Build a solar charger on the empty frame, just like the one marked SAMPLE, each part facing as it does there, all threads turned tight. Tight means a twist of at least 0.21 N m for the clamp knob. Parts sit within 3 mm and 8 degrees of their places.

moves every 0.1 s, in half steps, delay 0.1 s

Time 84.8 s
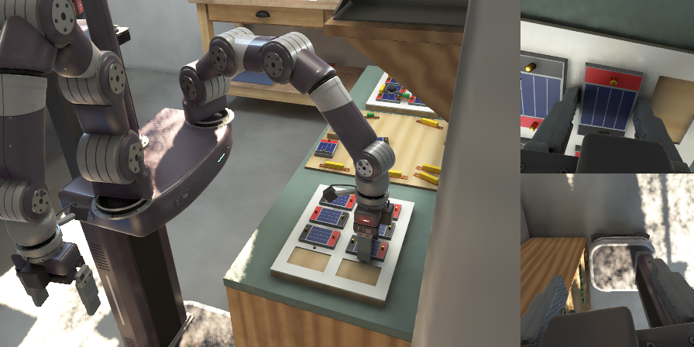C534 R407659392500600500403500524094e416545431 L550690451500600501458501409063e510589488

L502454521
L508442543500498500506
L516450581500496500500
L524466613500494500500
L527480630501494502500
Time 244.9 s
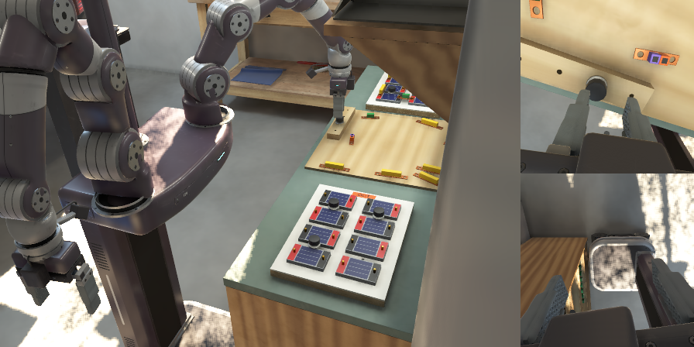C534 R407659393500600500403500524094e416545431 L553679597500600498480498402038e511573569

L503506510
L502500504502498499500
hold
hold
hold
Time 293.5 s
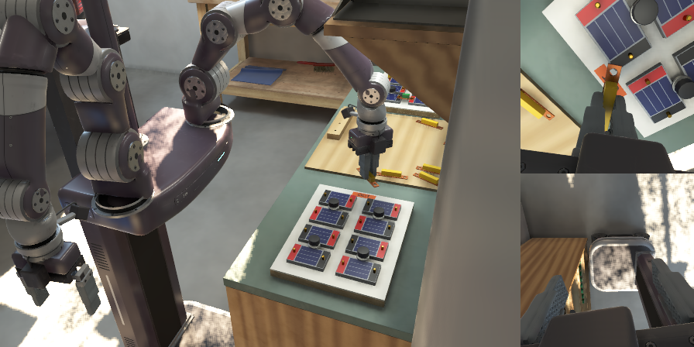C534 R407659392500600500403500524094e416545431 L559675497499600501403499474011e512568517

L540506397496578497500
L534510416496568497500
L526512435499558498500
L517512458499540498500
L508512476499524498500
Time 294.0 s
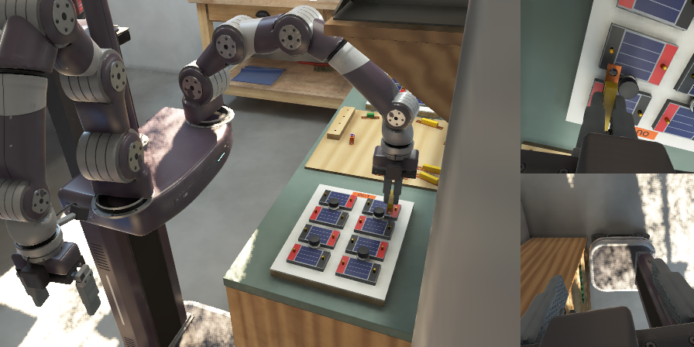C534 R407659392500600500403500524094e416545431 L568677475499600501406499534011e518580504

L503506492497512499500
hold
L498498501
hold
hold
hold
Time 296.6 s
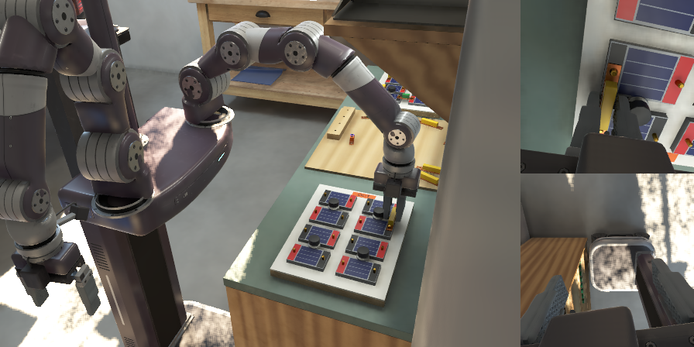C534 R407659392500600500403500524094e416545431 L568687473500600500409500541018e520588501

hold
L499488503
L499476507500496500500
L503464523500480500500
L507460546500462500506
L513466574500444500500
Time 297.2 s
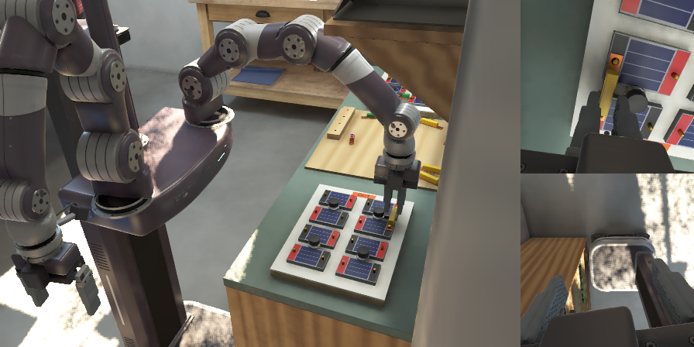C534 R407659392500600500403500524094e416545431 L569681476500600500405500532018e519585503

L517478597500432500500
L521488608500422500500
L522492610500416500500
L520498611501412502500
L521500608501412502500
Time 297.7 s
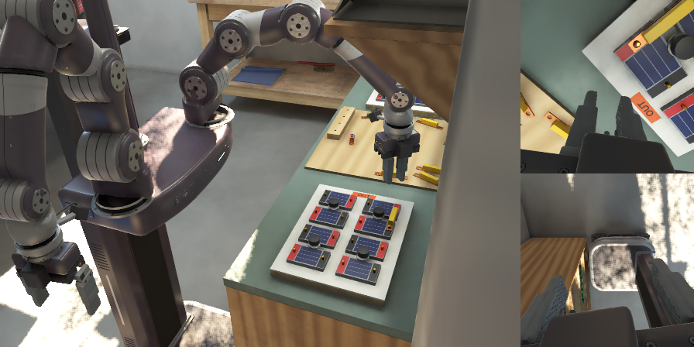C534 R407659392500600500403500524094e416545431 L574677498500600499403500475024e521578516

L518506603500414500500
L517508592500418500500
L514512576502426499500
L511516557502438499500
L506516535500458500500
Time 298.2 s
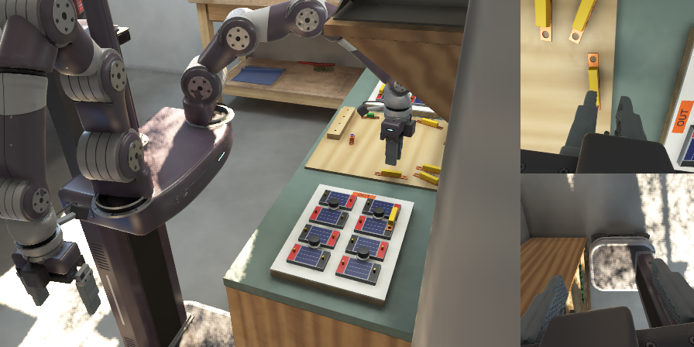C534 R407659392500600500403500524094e416545431 L579680524500600500452500413024e524579529

L502514517500476500500
L499506507502490499500
L499500503502496499500
L498498501
hold
L497502499
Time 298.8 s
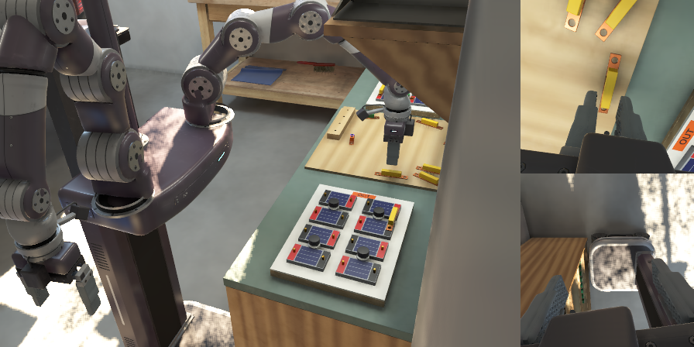C534 R407659392500600500403500524094e416545431 L580682527500600500467500406024e526581531

L497516499
L496532497
L498542496498502501500
L499540498
L498528501500500500500
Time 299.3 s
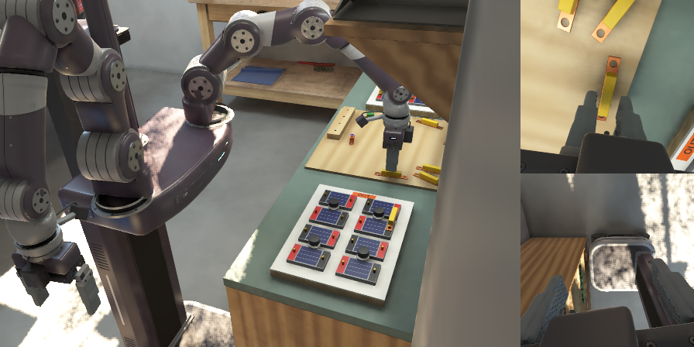C534 R407659392500600500403500524094e416545431 L580688526500600500466500406024e527585531

L498516501502500499476
hold
hold
L498500501
hold
hold
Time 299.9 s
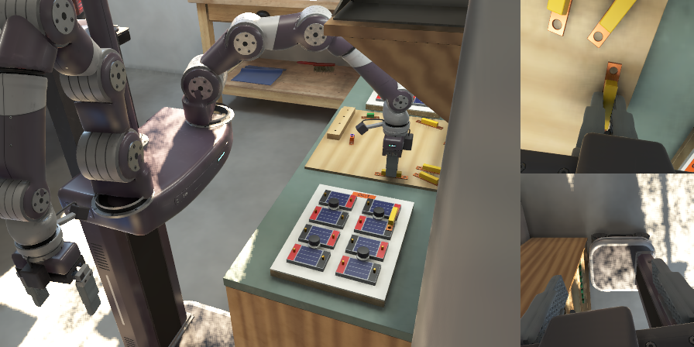C534 R407659392500600500403500524094e416545431 L580692526500600500466500406011e529588531

L498488501
L497472499500502500500
L496444497500504500500
L493424490500508500500
L473428455500526500500
L454448418500544500500
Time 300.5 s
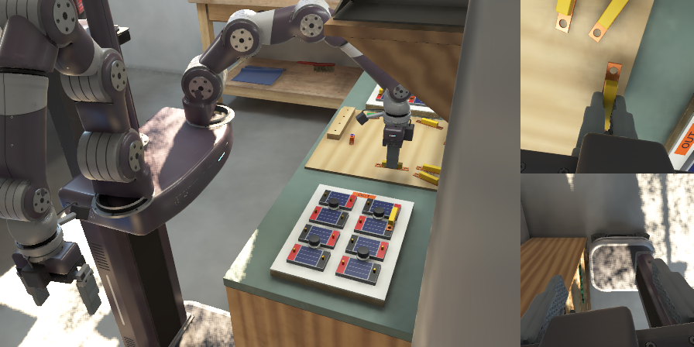C534 R407659392500600500403500524094e416545431 L579683525500600500463500407011e525581530

L441468393501560502500
L439480388499570503500
L438490386499578503500
L436496387498582501500
L436500387498586501500
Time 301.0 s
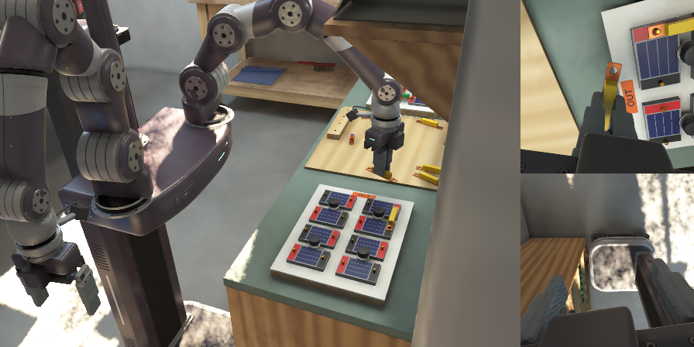C534 R407659392500600500403500524094e416545431 L566675500500600501421501439011e516572517

L438500386498586501500
L441502393498584501500
L446506402498580501500
L455510420498570501500
L465512439498560501500
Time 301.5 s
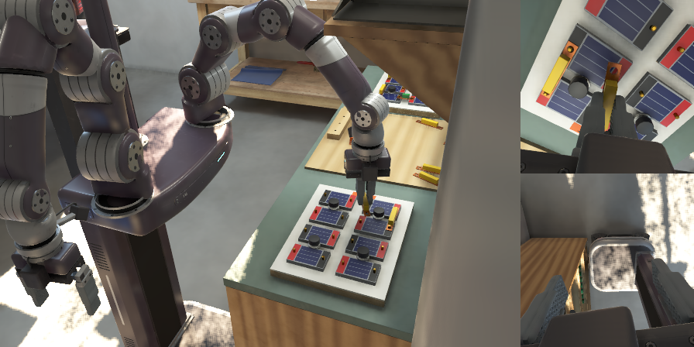C534 R406659392500600500403500524094e416545431 L550675472500600501400500509011e508572502

L478512462497542499500
L489510479497524499500
L495506494500510500500
hold
hold
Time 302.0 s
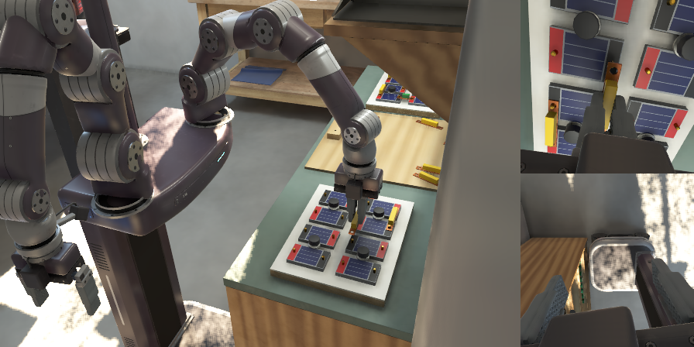C534 R407659392500600500403500524094e416545431 L545678463500600500409500541011e506574496

hold
L502510504
L502520504
L502526504
L502524504497502499500
L500520504
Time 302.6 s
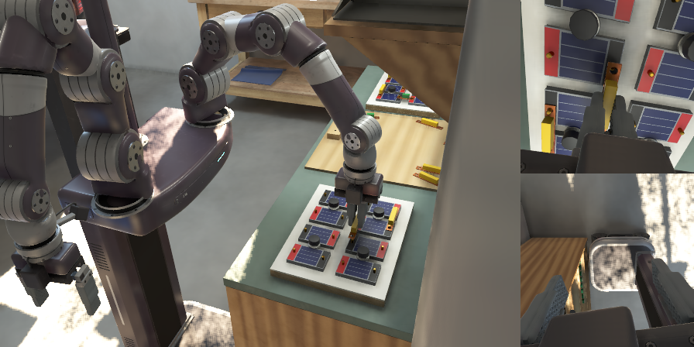C534 R407659392500600500403500524094e416545431 L545682463500600501409499541011e507577495

L497514504
L499508503
L499506503
L499502503
hold
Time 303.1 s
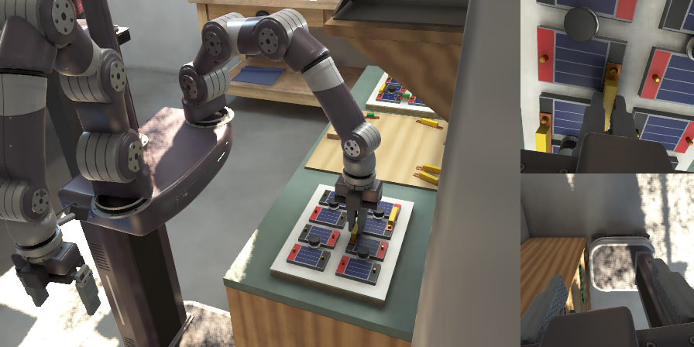C534 R407659392500600500403500524094e416545431 L545686463500600500409500542011e508579495

hold
L498500501500500500510
L498498501498500501507
hold
hold
hold
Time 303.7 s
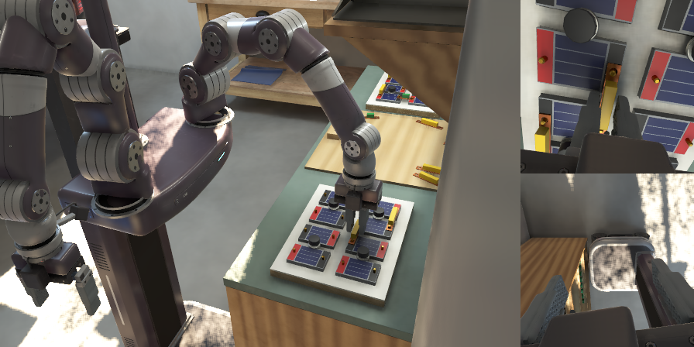C534 R407659392500600500403500524094e416545431 L545686463500600499409500542018e508579495

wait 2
L501488502
L504474507499496498500
L519462524499484498500
L538458544501474497508
L561464568500464496500
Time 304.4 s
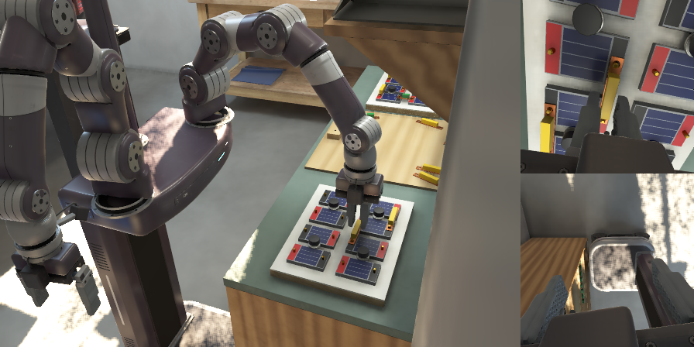C534 R406659392500600500403500524094e416545431 L547682465500600499407501537018e508576497

L577476586500456496500
L587484593497450495500
L588490594497448495500
L589494596499444494500
L589496596498442492500
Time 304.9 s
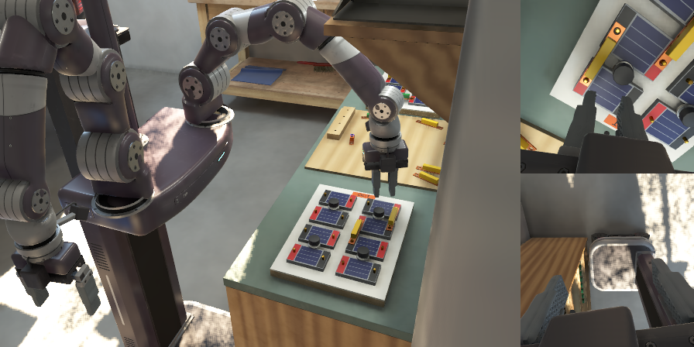C534 R407659392500600500403500524094e416545431 L567676485505600498400504499026e515575510

L588498594496440493500
L586500595496440493500
L589502596495442491500
L588504594494444492500
L583508588494448492500
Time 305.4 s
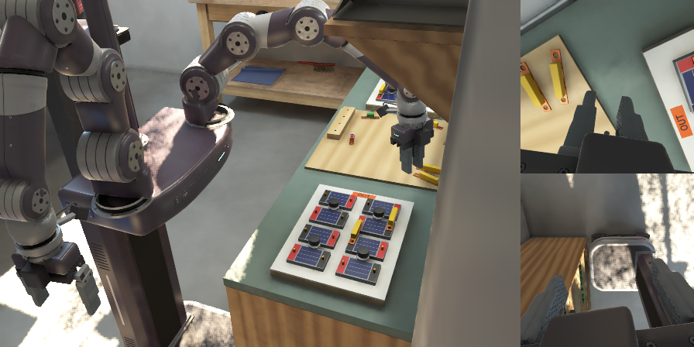C534 R407659392500600500403500524094e416545431 L590676509510599499415508449026e526582522

L574512579495452494500
L560516566495456494500
L546520551496462493500
L529520530497474495500
L513518513498486496500
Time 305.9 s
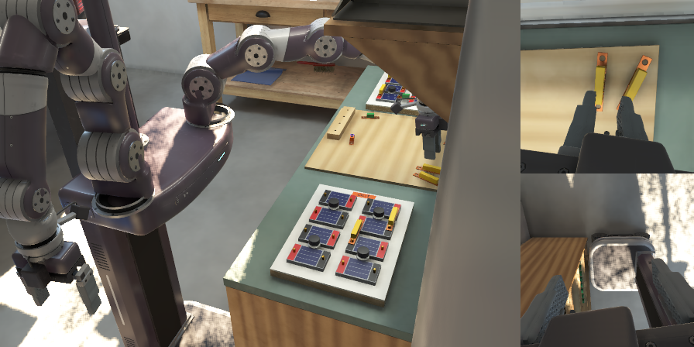C534 R407659392500600500403500524094e416545431 L608679528515599499443508418026e534597532

L504510503498494496500
L500502500
hold
hold
hold
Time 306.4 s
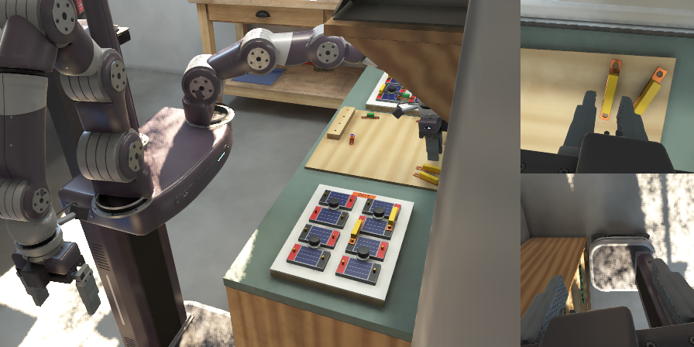C534 R407659392500600500403500524094e416545431 L610682529517599499449508414026e535600533

hold
hold
L499498498
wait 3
L496516502502500504500
L494534501501500506500
L494544501
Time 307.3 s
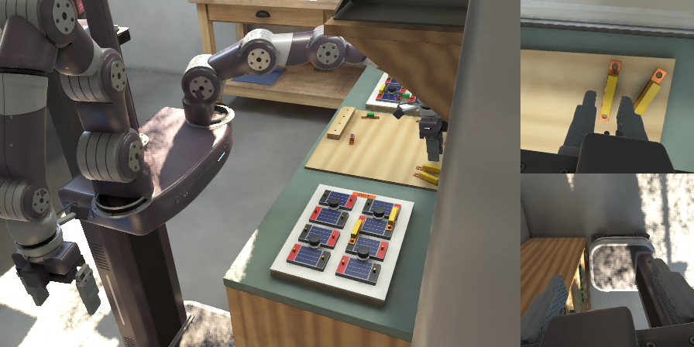C534 R407659392500600500403500524094e416545431 L610683529516599499449508414026e536601533

L498540501
L498528501500500500500
L497516499500500500474
hold
hold
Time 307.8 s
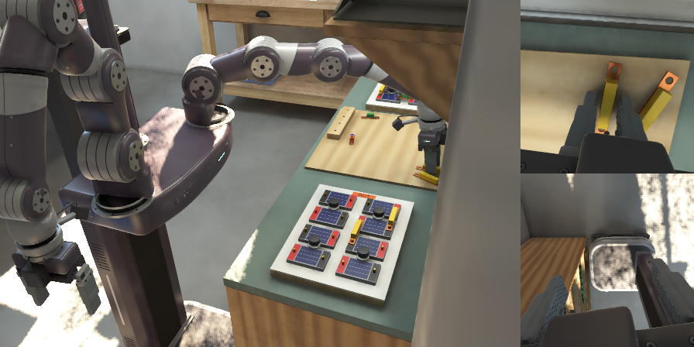C534 R407659392500600500403500524094e416545431 L609692529514599499449507414011e537609533

L498502501
hold
hold
L498488501
L498470501
L496440497501502497500
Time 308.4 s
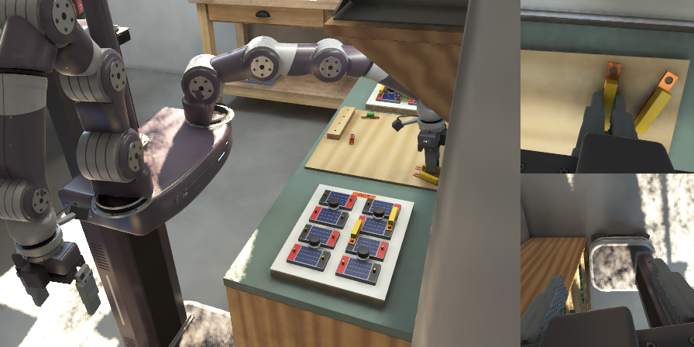C534 R407659392500600500403500524094e416545431 L609692529514599499449507414011e537608533

L488422486500506496500
Re501500502 L468428449501516502500e480418474
L444448412502528508500e474428453
L432468391502538508500
L428482384501544506500
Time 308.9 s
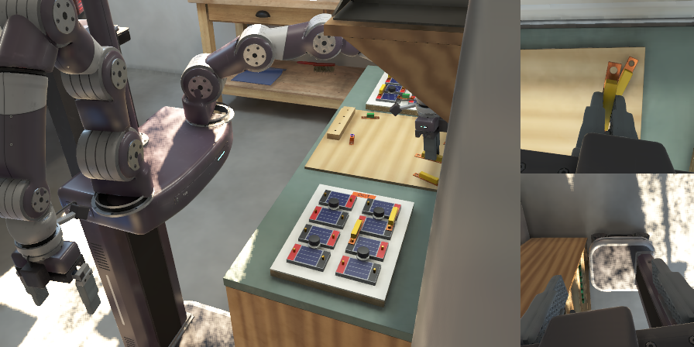C534 R406659392500600500403500524094e416545432 L603677519514599499440507421011e533591528

L427488382501548506500
L425492383500552504500
L425496383500556504500
L427498382500558504500
L427498382497560504500
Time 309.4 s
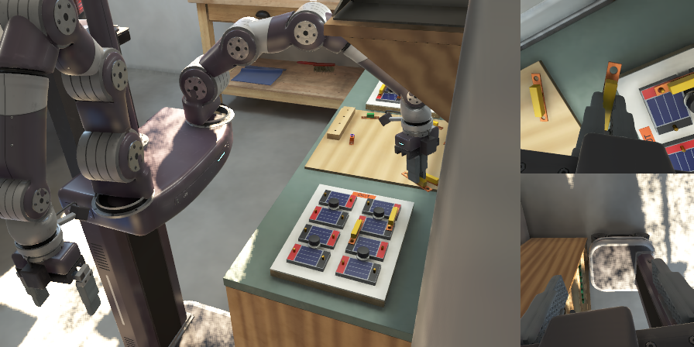C534 R407659392500600500403500524094e416545432 L585674490509600495411506454011e524581513

L427500382497560504500
L427502382496558502500
L428502384496556502500
L432504391496552502500
L437508402496548500500
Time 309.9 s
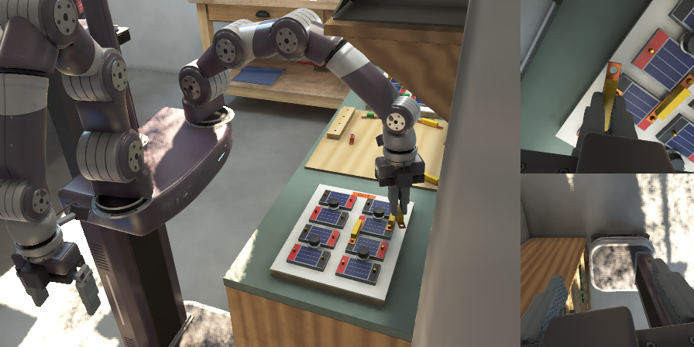C534 R407659392500600500403500524094e416545432 L566674459503600491400504504011e515581498

L448510419494542501500
L459510438496536500500
L473512460496526500500
L486512478497516499500
L494506492
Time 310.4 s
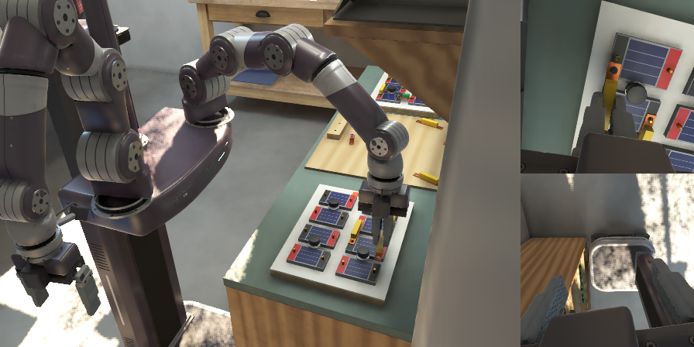C534 R407659392500600500403500524094e416545432 L554677440499599488407504538011e511585488

L497500499
hold
hold
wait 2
L500498504
hold
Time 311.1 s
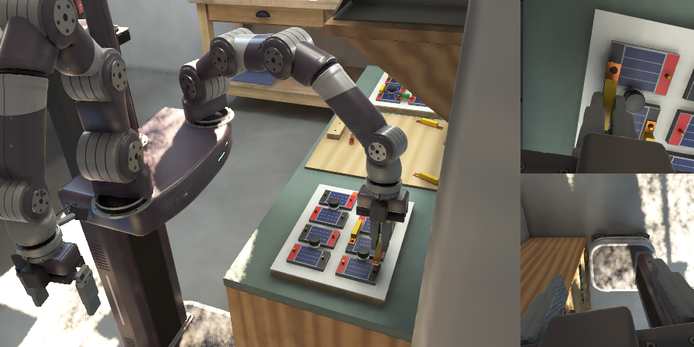C534 R407659392500600500403500524094e416545432 L553678439499599488409504540011e511586487

hold
hold
L497508504500502500500
L497518504
L497524504498502501500
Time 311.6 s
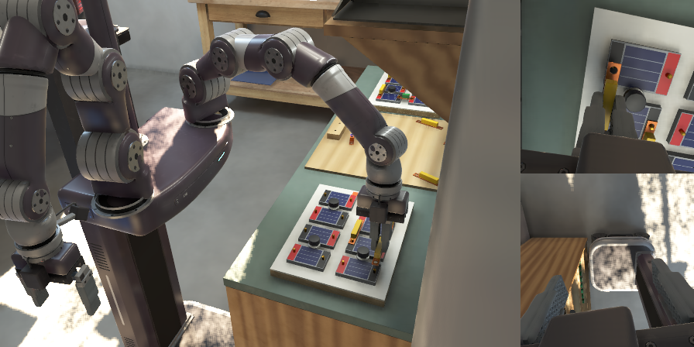C534 R407659392500600500403500524094e416545432 L553680439499599488409504541011e511586487

L497524504
L499520503
L499514503
L499508503
L497504504
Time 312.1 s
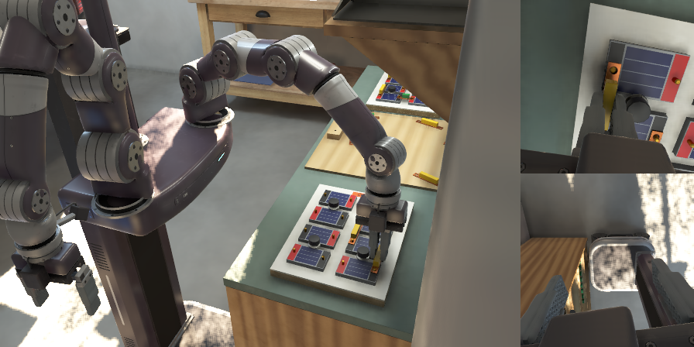C534 R407659392500600500403500524094e416545432 L553685439498599487409504541011e512590487

L497502504
hold
hold
hold
L499498503500502500510
L499496503500500500507
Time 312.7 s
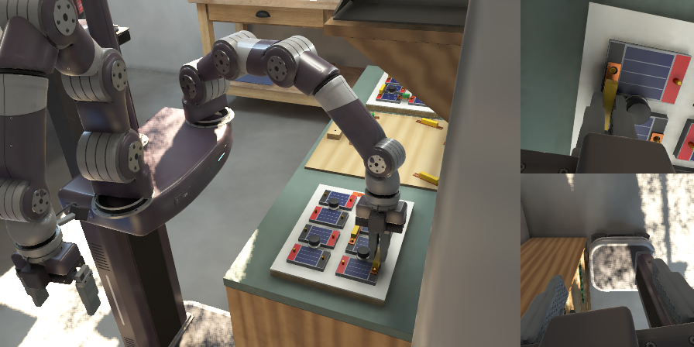C534 R407659392500600500403500524094e416545432 L553686439498599487409504541011e512590487

hold
hold
hold
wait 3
L500486504
L499474512500496500500
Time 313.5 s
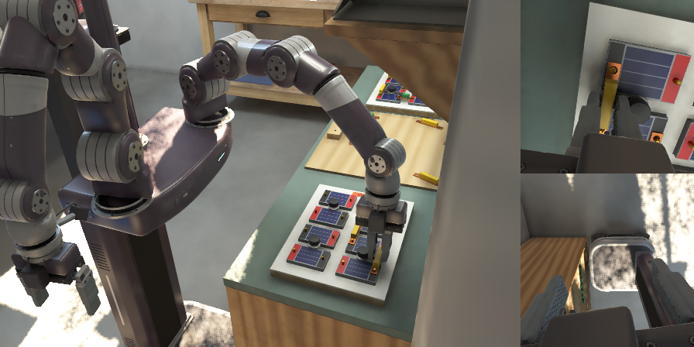C534 R407659392500600500403500524094e416545432 L553686439498599487409504541018e512590487

L503468537500488500500
L509468567501482502506
L517472599501476502500
L518480621504474503500
L518486630504470503500
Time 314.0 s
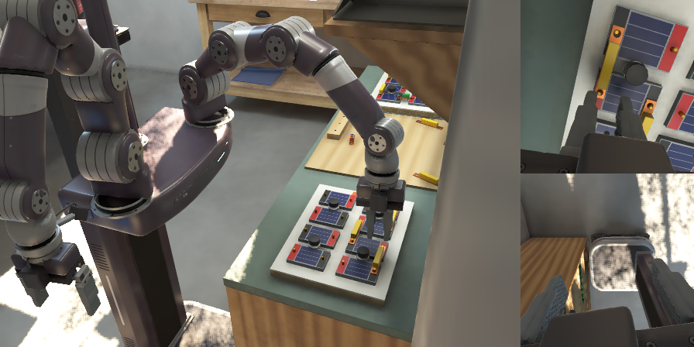C534 R406659392500600500403500524094e416545432 L555679452500599487405503530024e512581494

L519488631504468503500
L518492632505466502500
L518494634506464504500
L520496633505460502500
L520496633505458502500
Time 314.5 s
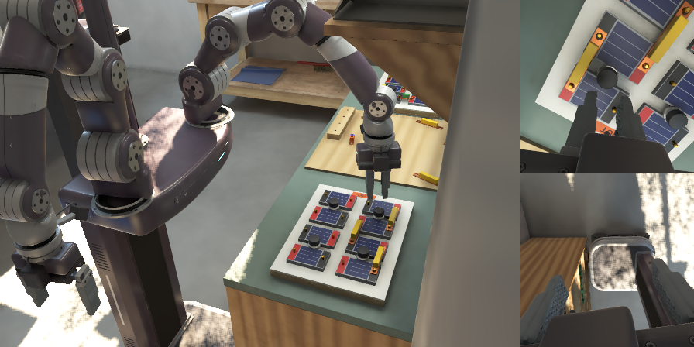C534 R407659392500600500403500524094e416545432 L561677485501599490400501502024e514572512

L518498634505458502500
L518498634505458502500
L519500631504456500500
L519500631504456500500
L520500633504456500500
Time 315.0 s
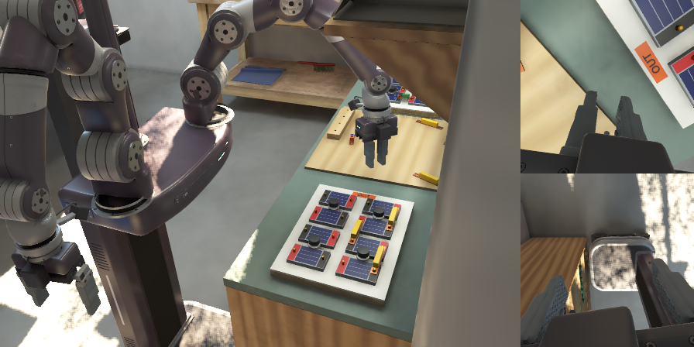C534 R407659392500600500403500524094e416545432 L566676515503600493405500469024e516569529

L520500633504454500500
L520500633506454499500
L518500632505456497500
L519500631504458498500
L519502631504458498500
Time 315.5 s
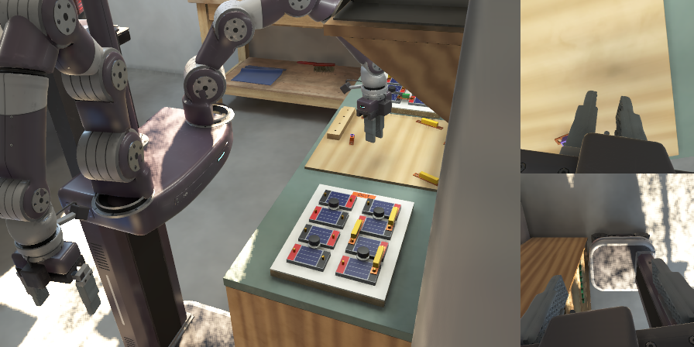C534 R407659392500600500403500524094e416545432 L572676552505600498427502431024e519571546

L520504633504460498500
L520506633503460496500
L519506631503462496500
L518508630504464496500
L517510623503468496500
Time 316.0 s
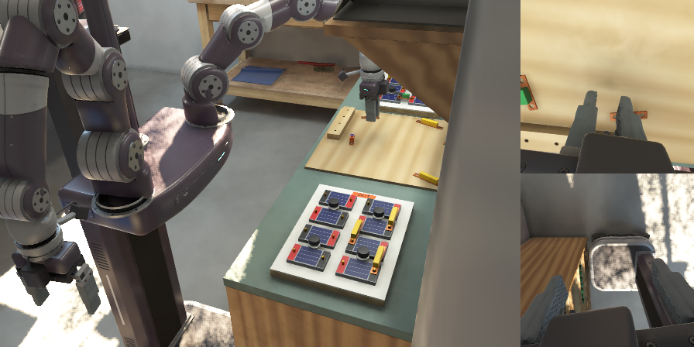C534 R407659392500600500403500524094e416545432 L578678585507600501456504410024e521580563

L516512611503470496500
L513514592503474496500
L511514571503478496500
L506514544503482496500
L503514523
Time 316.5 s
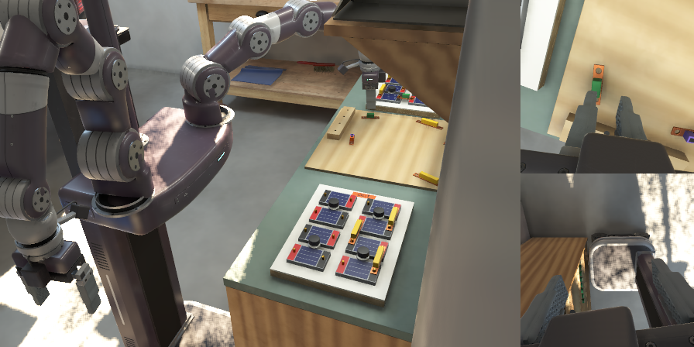C534 R407659393500600500403500524094e416545432 L582681611508600503479505402024e523595576

L501508511502496499500
L499500503502498499500
hold
hold
hold
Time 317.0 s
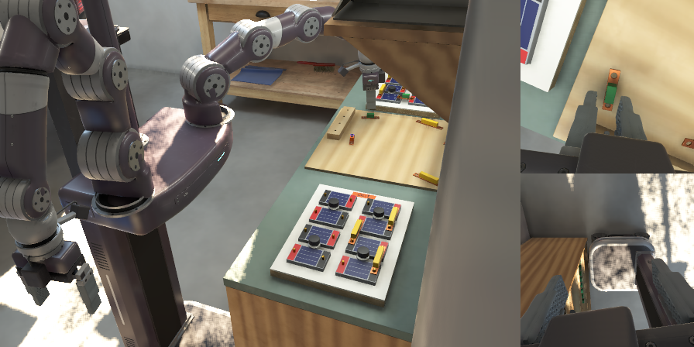C534 R407659393500600500403500524094e416545432 L583683614509599505484506401024e524598578

hold
L499498498
L498498496
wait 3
L498512496498500501503
L498528496499498503500
